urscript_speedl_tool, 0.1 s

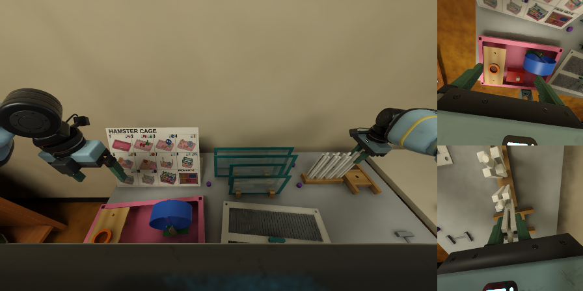R 606 499 418, 0 100 0, -1 0 100, 24. L -332 353 227, 1 100 0, 100 -1 0, 110. Base. Head 0 45. Camera 1437, 0 71 71, 100 0 0

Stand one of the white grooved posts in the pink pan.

speedl(in_tool([0.006, 0.004, -0.217, 0.00, 0.00, 0.00]), a=5) # right
rq_move(255) # right
speedl(in_tool([0.000, 0.000, 0.000, 0.00, 0.00, 0.00]), a=5) # left
rq_move(0) # left
set_base([0.000, 0.000, 0.00])
set_head([0.00, 0.00])
